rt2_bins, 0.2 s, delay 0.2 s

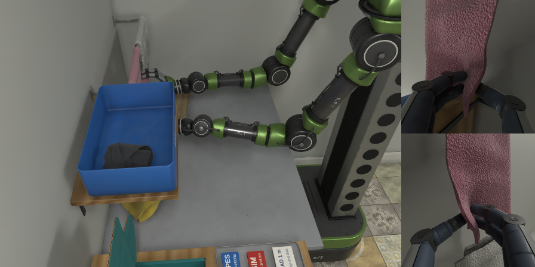R 783 -88 256, 78 25 58, -60 0 80, 2, tips 0 -7 141, 12 11 144, -12 14 145. L 778 102 257, 80 -12 59, 59 0 -81, 1, tips 0 8 142, 12 -10 144, -12 -11 145. Base. Camera 574 1041 1001, -1 -73 -68, -100 4 -3

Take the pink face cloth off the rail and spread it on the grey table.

0 128 128 128 128 128 128 255 128 129 128 128 128 128 128 128 128 128 128 128 128 128 128 255 128 128 128 128 130 128 128 128 128 128 128 128
